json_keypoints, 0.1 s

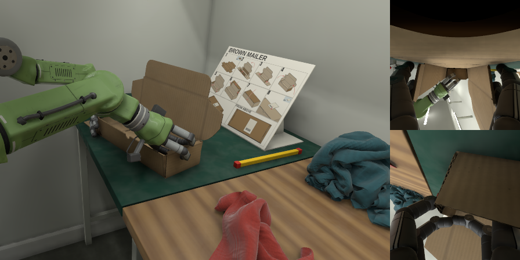R 511 -166 51, 76 -20 -62, -1 95 -31, 9, tips 19 -14 131, 18 10 127, -18 1 130, -18 -11 125. L 483 122 27, 2 -90 -44, 100 2 0, 126, tips 18 79 144, 18 -78 144, -18 -79 144, -18 79 144. Base. Camera 77 -632 371, 65 66 -38, 73 -67 9
{"right": {"points": [420.2, -142.5, 126.4, 511.0, -179.8, 55.8, 510.7, -152.7, 46.9], "thumb": [19.0, -14.3, 131.1], "index": [18.4, 10.3, 126.9], "middle": [-18.4, 1.0, 129.6], "ring": [-18.4, -10.8, 125.3]}, "left": {"points": [481.4, 229.3, 79.8, 556.4, 123.1, 26.6, 410.3, 120.3, 26.9], "thumb": [18.3, 79.0, 143.8], "index": [18.4, -78.4, 144.3], "middle": [-18.4, -78.7, 144.1], "ring": [-18.4, 79.1, 144.0]}, "base": [0.0, 0.0, 0.000]}

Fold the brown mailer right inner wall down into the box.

{"right": {"points": [420.2, -143.0, 109.9, 507.1, -177.6, 34.1, 507.0, -158.6, 28.0], "thumb": [18.0, -6.3, 126.1], "index": [18.4, 5.4, 124.3], "middle": [-18.4, -10.9, 122.0], "ring": [-18.4, -3.8, 125.3]}, "left": {"points": [481.8, 228.7, 78.9, 556.7, 122.3, 26.0, 410.6, 119.5, 26.4], "thumb": [18.3, 78.9, 143.9], "index": [18.4, -78.7, 144.5], "middle": [-18.4, -78.3, 144.4], "ring": [-18.4, 78.2, 144.4]}, "base": [0.1, 0.1, 0.000]}
